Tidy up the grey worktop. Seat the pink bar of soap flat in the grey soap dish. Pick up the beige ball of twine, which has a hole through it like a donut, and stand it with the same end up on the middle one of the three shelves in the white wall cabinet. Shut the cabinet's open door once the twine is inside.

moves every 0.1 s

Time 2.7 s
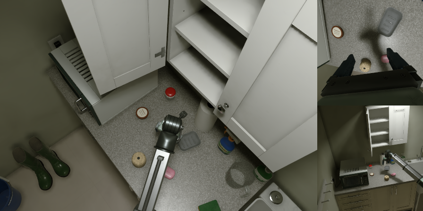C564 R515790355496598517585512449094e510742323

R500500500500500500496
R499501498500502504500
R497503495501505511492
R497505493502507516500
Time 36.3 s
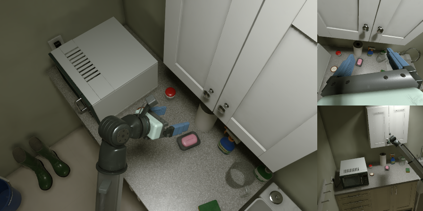C564 R518689333573556540564465432094e472674291

hold
hold
hold
hold
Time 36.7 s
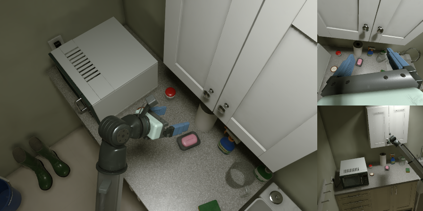C564 R518689333573556540564465432094e472674291

done
